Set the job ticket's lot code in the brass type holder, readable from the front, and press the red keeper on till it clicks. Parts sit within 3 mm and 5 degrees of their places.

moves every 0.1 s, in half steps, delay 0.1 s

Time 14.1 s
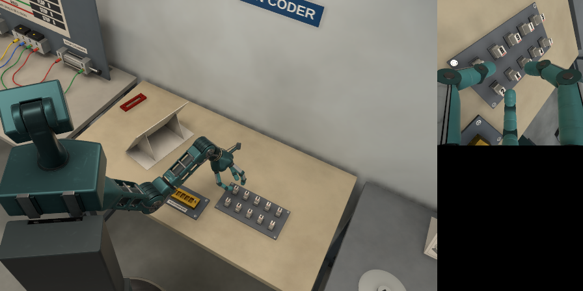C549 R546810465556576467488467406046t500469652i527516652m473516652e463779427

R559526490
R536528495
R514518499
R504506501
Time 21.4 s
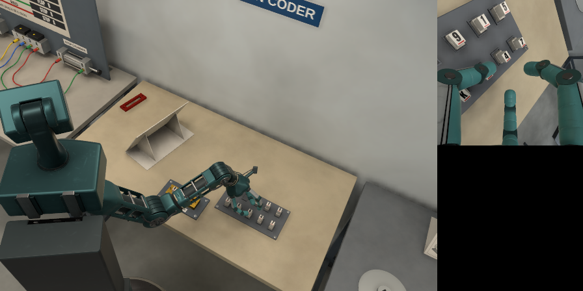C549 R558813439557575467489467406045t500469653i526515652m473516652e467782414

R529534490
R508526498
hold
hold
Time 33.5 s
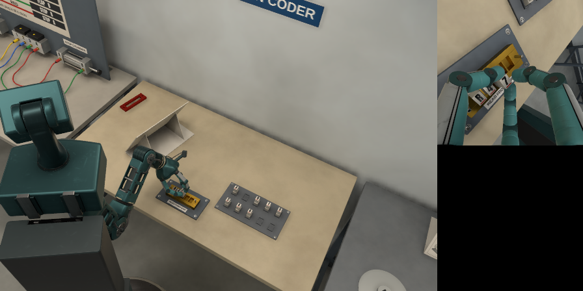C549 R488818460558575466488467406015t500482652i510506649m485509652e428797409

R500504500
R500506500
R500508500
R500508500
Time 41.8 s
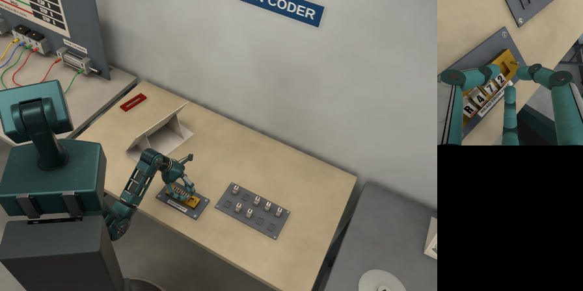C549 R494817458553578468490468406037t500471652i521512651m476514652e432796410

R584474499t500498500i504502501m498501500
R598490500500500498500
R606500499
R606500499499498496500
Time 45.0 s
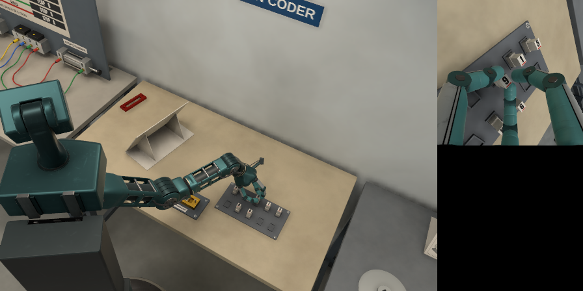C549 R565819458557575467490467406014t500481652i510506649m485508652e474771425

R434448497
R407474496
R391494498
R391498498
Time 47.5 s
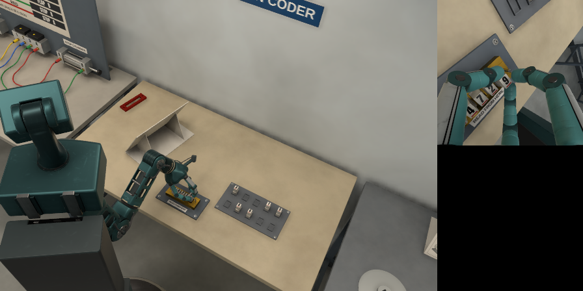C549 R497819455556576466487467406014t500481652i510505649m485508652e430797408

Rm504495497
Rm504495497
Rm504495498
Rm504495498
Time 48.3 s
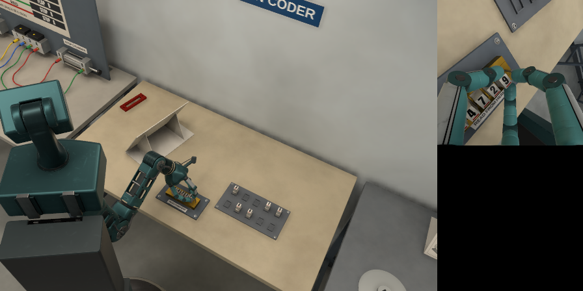C549 R497821455556576466487467406015t500481652i510505649m485509652e430797408

R500508500t500498500i502501500m498501500
Rt500498499i503502500
R500494500t500494500i508504501m494503500
R500474500t500489500i514508502m490506500
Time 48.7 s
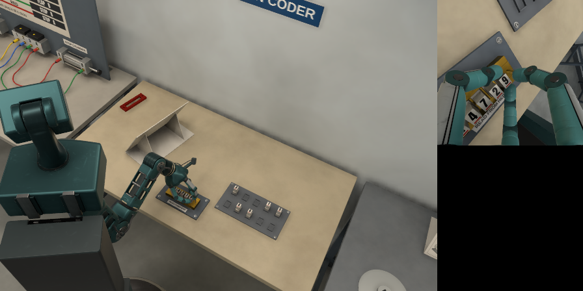C549 R497822455556576466487467406022t500478652i513507649m482510652e430797407

R499452504t500484501i518511503m485508501
R500434522t500482500i520511502m483510500
R501424543500498500500t500485500i517510501m485508500
R500426569500492500500t500491500
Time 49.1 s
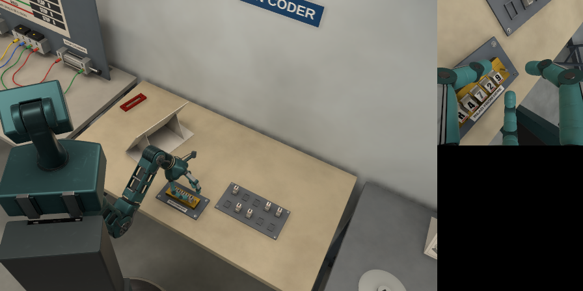C549 R497809460556576467488468406064t500458652i534519652m465520652e434795414

R499436584498484500500
R498442592498474502500
R498446588500466502500
R498448582500462502500
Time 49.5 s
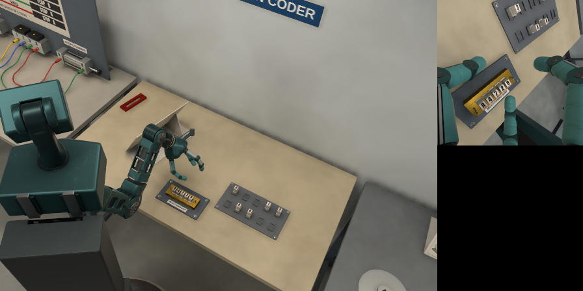C549 R497798476560576474501467406074t500454652i539523652m461523652e438790426

R499452576500462502500
R501454573500462502500
R500456571500462502500
R500456569501460504500
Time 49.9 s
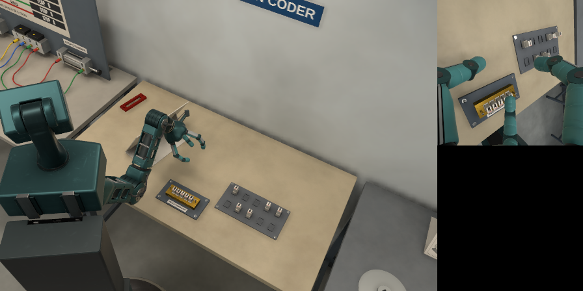C549 R497787494564577493530467411075t500454652i539523652m461523652e443781439

R499456567503460504500
R499456567502462502500
R499456567500462502500
R500456571500462502500
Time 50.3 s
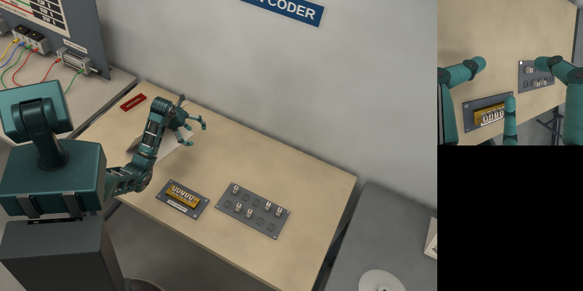C549 R497779507563577509551468420075t500454652i539523652m461523652e447776444

R501454573500462502500
R502450579500462502500
R502448581501462504500
R501452577501468504500
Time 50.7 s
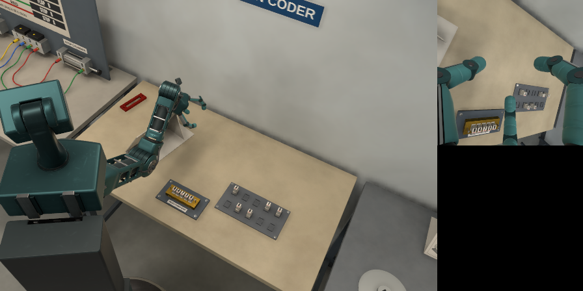C549 R496768526556579527573468440075t500454652i539523652m461523652e454760455

R499460566502476502500
R498474539502486500500
hold
R500498500
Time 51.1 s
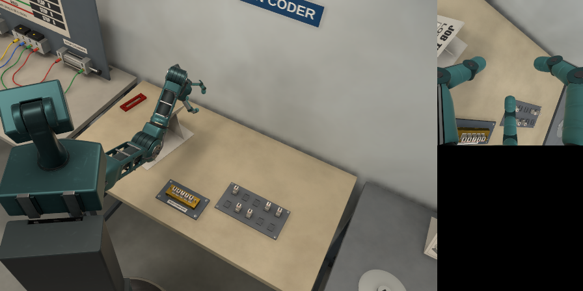C549 R496763535552579533580469448075t500454652i539523652m461523652e456751460

hold
hold
B500500506
B500500517
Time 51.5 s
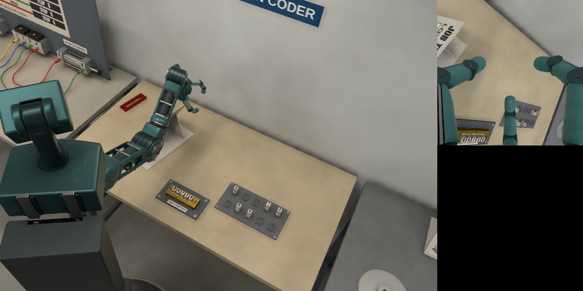C549 R496763535552579533580469448075t500454652i539523652m461523652e456752460

B500500531
R494500501 B500500544
B500500555
R494500501500498500500 B500500564
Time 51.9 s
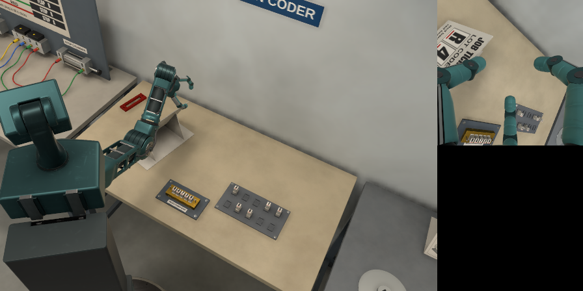C549 R480763541548579538585469456075t500454652i539523652m461523652e449752462

B500500571
B500500576
B500500580
R498500500 B500500581
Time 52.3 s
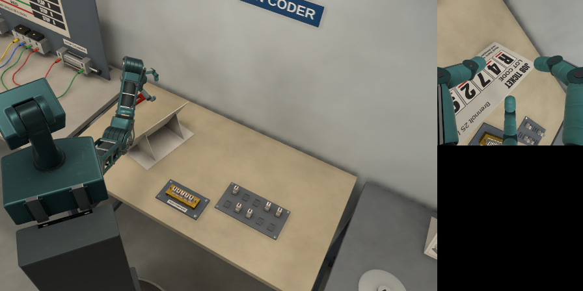C549 R439763550538579549593469478075t500454652i539523652m461523652e425752466

B500500580
B500500576
B500500571
B500500563
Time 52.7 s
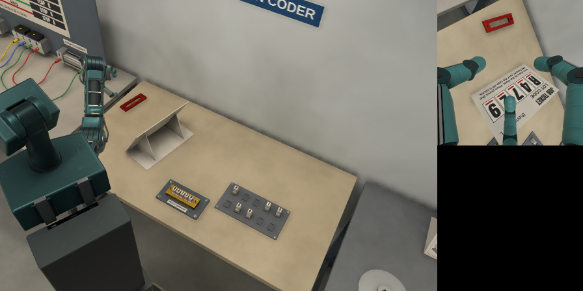C549 R398763549526579556595469499075t500454652i539523652m461523652e404752464

R502498500 B500500554
R504498499 B500500543
B500500531
B500500518
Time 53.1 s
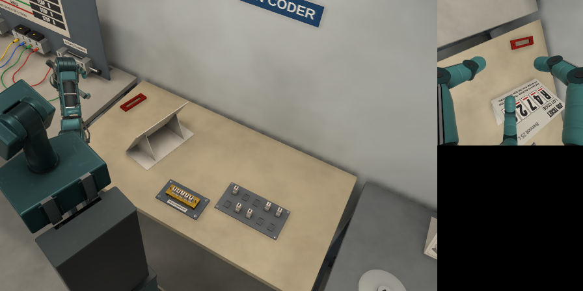C549 R376763544519579559594469511075t500454652i539523652m461523652e393752461

R504502501 B502500504
R504500501500502500500 B508500490
B518500475
R499502504 B529499461
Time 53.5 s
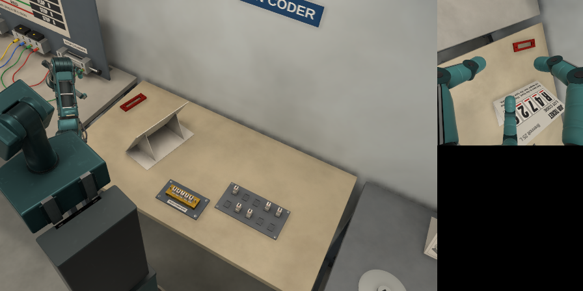C549 R376762546519579559595469510075t500454652i539523652m461523652e392752462

B539498448
R498506509 B548497438
R501504506 B554497431
B558496425
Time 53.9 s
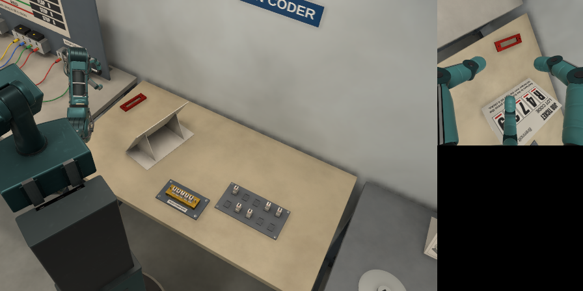C549 R395763567530579554595469493075t500454652i539523652m461523652e396752482

B560496422
B560496422
B558496426
B554496430
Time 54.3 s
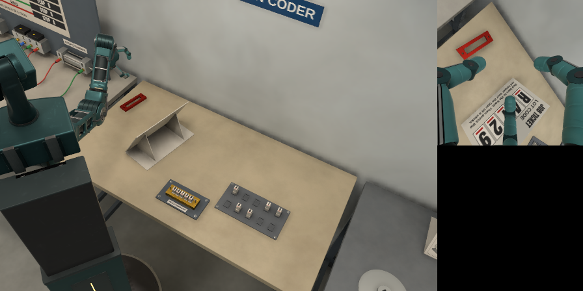C549 R420763585540579547592469474075t500454652i539523652m461523652e402752499

B547497440
B538498452
B529498464
R499496494 B518499477
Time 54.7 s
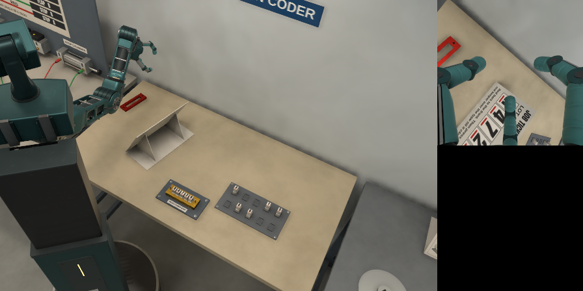C549 R443763597547579540586469460075t500454652i539523652m461523652e412752515

R497496496
R495496497
hold
R499498496
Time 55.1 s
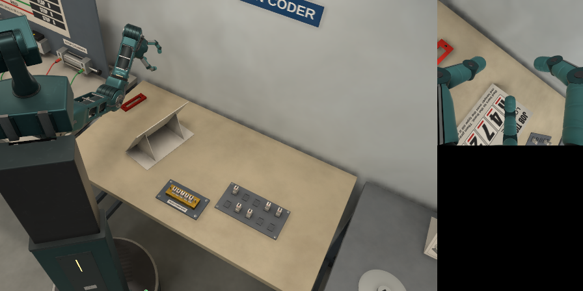C549 R446762598548579539585469457075t500454652i539523652m461523652e414752519

hold
hold
hold
hold
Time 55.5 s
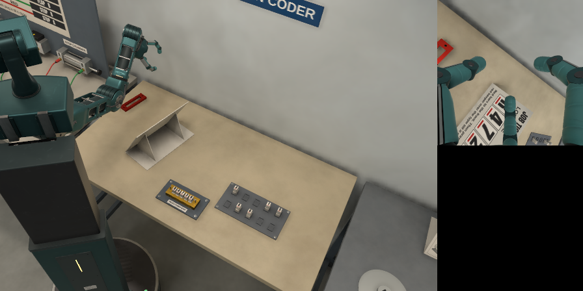C549 R446763598548579539585469457075t500454652i539523652m461523652e414752519

R498502498
R488520500
R478542504
R465566509500498500500
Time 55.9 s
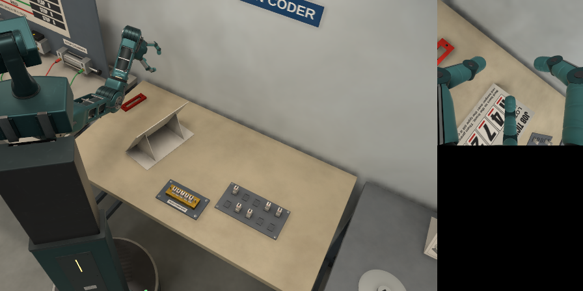C549 R444767598548579539585469457075t500454652i539523652m461523652e413754518

R457582511500496500500
R449594512500492500500
R449598510500488500500
R449600510500486500500
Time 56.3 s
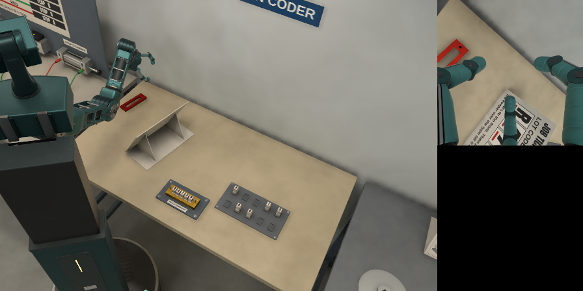C549 R435785600546579541587469462075t500454652i539523652m461523652e407764514

R449600510502486500500
R447600513502486500500
R449600512500488500500
R457594509500490500500
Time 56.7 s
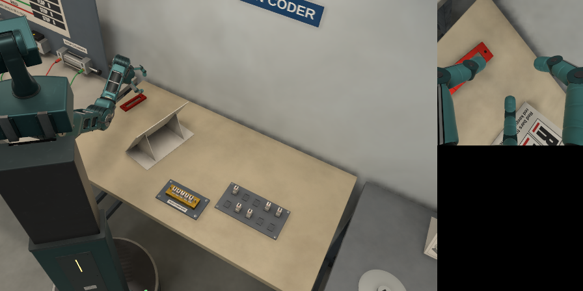C549 R424806603542579545590469470075t500454652i539523652m461523652e401771509

R467588507
R480574504
R492554502
R498528500
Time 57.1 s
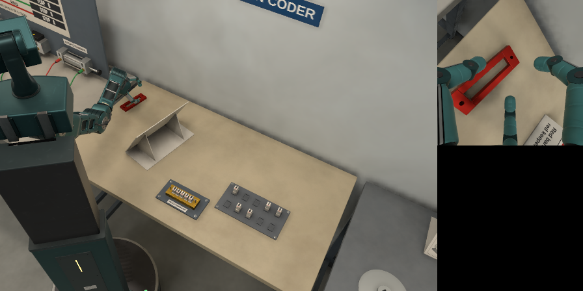C549 R419821604541579546591469472075t500454652i539523652m461523652e399773508

hold
hold
hold
hold
R498518498500498500500t500503500i498499500m502499500
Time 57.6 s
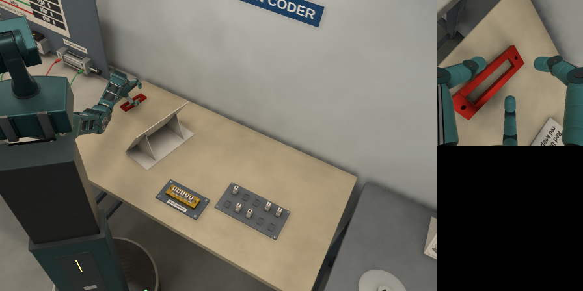C549 R419823604541579546591469472075t500454652i539523652m461523652e399773508

R498534498t500508500i493496500m507496500
R498536498t500512500i490494500m510494500
R500522500t500512500i490494500m510494500
R500512500t500512500i490494500m510494500
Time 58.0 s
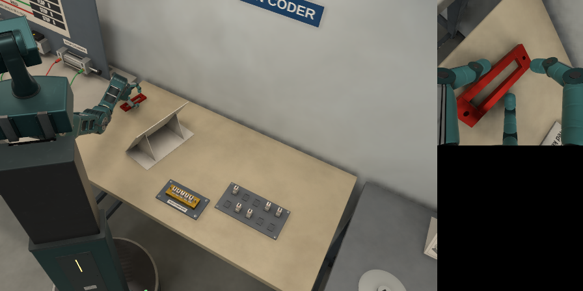C549 R419829604541579547591469473058t500463653i532519652m467519652e399773508

R500508500t500502500i498499500m502499500
Rt500503498i495497498m506497498
Rt500507496i492495496m511494495
Rt500510497i489494496m513492495
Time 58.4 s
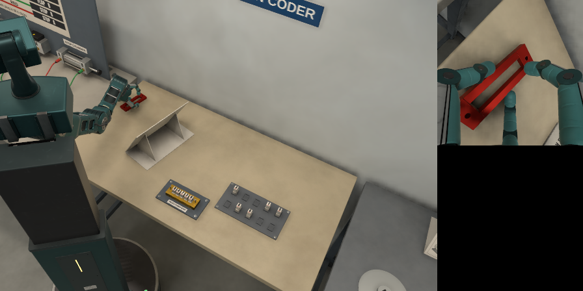C549 R419830604541578547591469473045t500468652i524514651m471516652e399773508

hold
Rt500511497i495497498m513492495
hold
hold
R502478500
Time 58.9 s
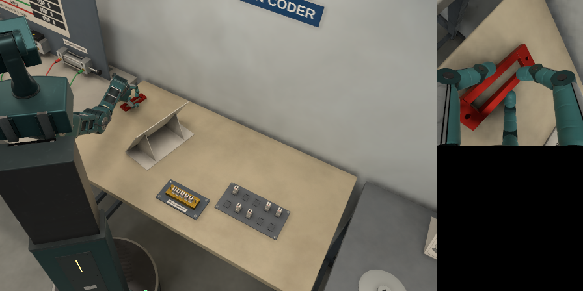C549 R419830604541578547591469473038t500469652i516509648m472516652e399773508

R504452497
R511424496
R523412485
R545412470
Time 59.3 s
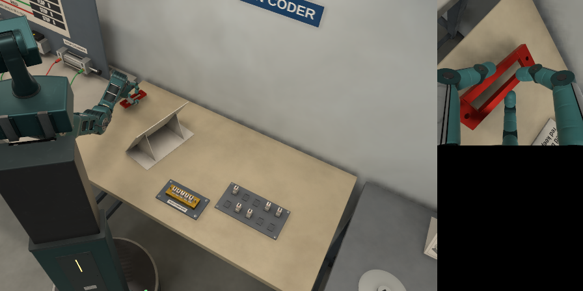C549 R420819603541579547591469473038t500469652i516509647m472516652e400774507

R567422458
R580434451500506500500
R584436450500512500500
R582436451498518500500
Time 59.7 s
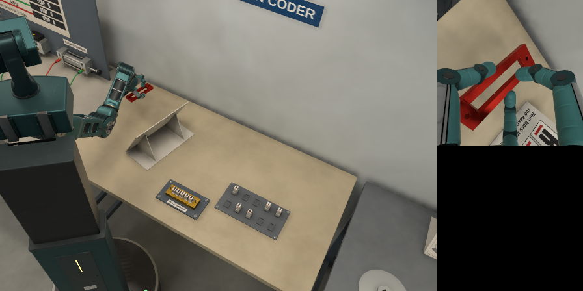C549 R432805596541578547591469472038t500469652i516509647m472516652e405775504

R580436451500520500500
R582436451500522500500
R581436449500524500500
R582434451500526500500
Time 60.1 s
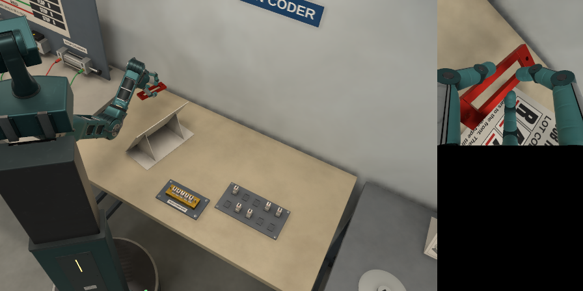C549 R449792585547579541586470460038t500469652i516509647m472516652e412774503

R582436451500526498500
R582438451500528498500
R579442447498528500500
R578446441498530500500
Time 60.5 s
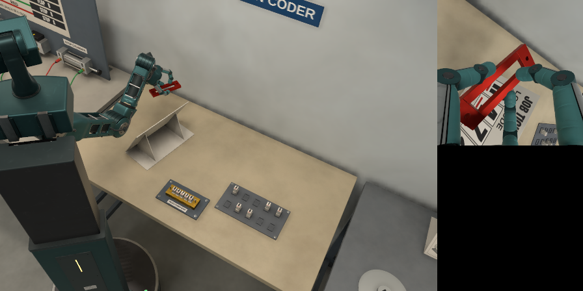C549 R468778574554578530576469443038t500469652i516509647m472516652e423768503

R579452435500530500500
R577462429500530500500
R576470421500530500500
R571480416500530498500
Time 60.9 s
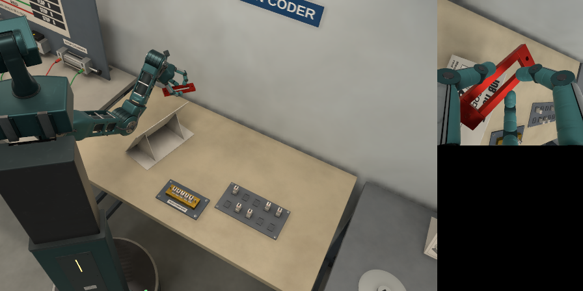C549 R482770561558579519564470430038t500469652i516509647m472516652e430764501

R568490413500530498500
R563500408500532500500
R558506405500532500500
R547516401500530500500
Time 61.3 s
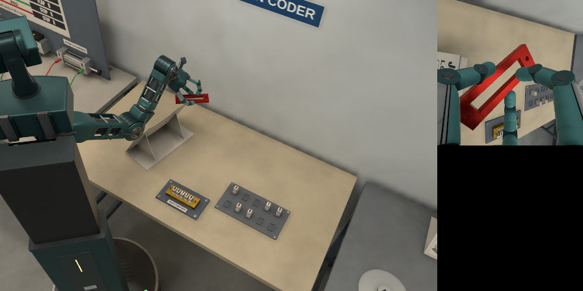C549 R498767541562579505545470416038t500469652i516509647m472516652e438766492

R539522398500530500500
R526530397500530500500
R514536397498530498500
R500544398498528498500
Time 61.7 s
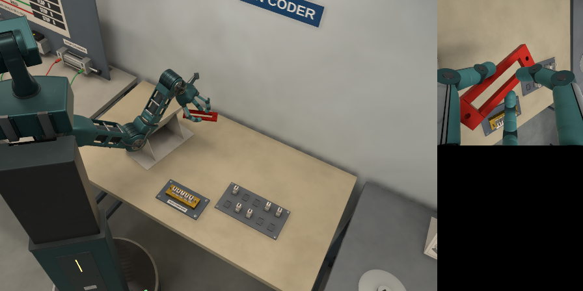C549 R506773519561579492526470408038t500469652i516509647m472516652e438772482

R488550402500526500500
R479554404500526500500
R471556408500526500500
R467558409498524500500
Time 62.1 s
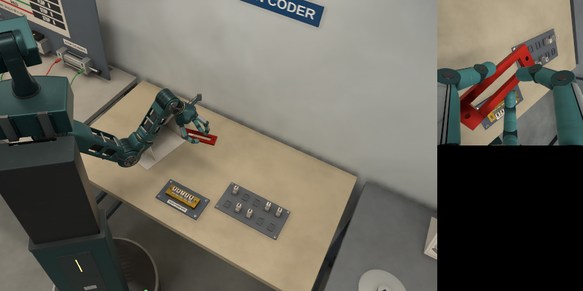C549 R504782501559578482511470405038t500469652i516509647m472516652e433781473

R467558409498522500500
R468558411500522500500
R468558411500520500500
R467558409500514500500
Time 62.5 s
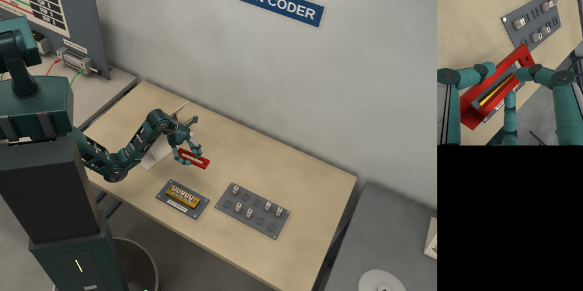C549 R496796479555579471493470405038t500469652i516509647m472516652e418792460

R467558409498508500500
R468556415
R473554426
R482552453
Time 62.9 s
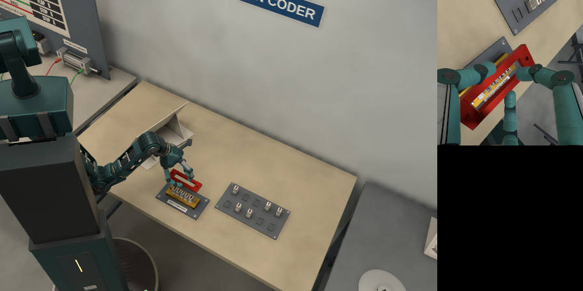C549 R490807461553578468488470405038t500469652i516509647m472516652e404797451

R491546475
R496528493
hold
hold
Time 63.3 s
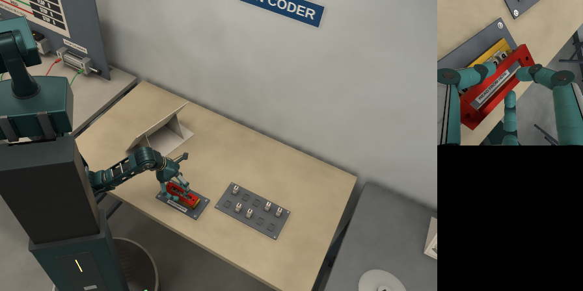C549 R488815456553578468488469406038t500469652i516509647m472516652e399798449

hold
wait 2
R504500507
R507502515502498500500
R508502519502496502500
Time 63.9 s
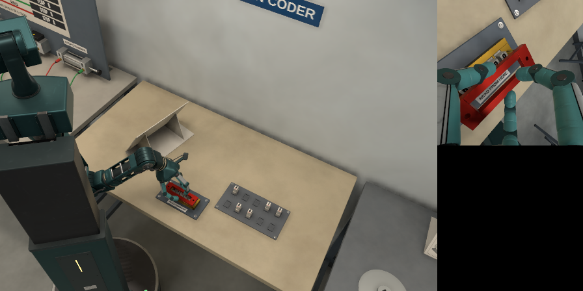C549 R488815457553578468488469406038t500469652i516509647m472516652e400798450

R508502517502496502500
R504504509
R501506504
R500506500
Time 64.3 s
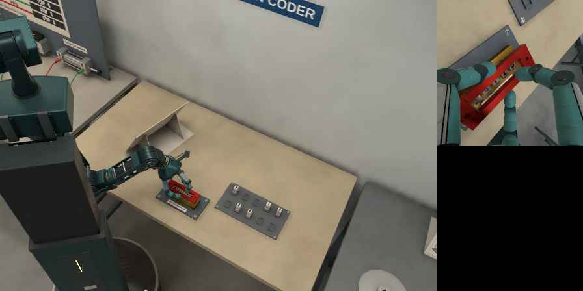C549 R490816460553579470491470405038t500469652i516509647m472516652e401798450

R500506500
R498506500
R498506500
R500506500
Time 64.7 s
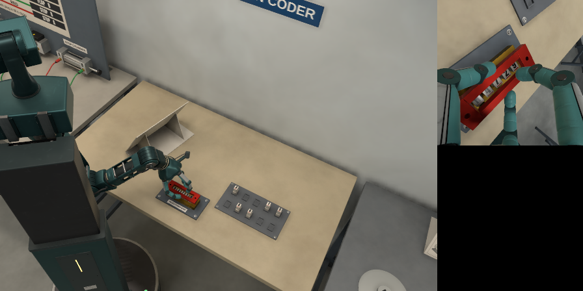C549 R490818460553579470491470405038t500469652i516509647m472516652e400798450

R500506500
hold
hold
R500500500
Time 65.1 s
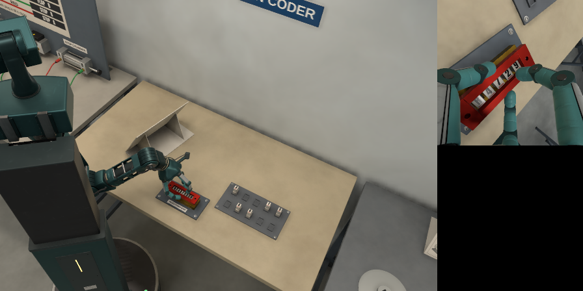C549 R490819460553579470491470405038t500469652i516509647m472516652e399798450

hold
Rt500511497i499499500m515492495
R500506500t500512496i498499499m516491494
R500514500i498499499m517491494
R500516500m516491494
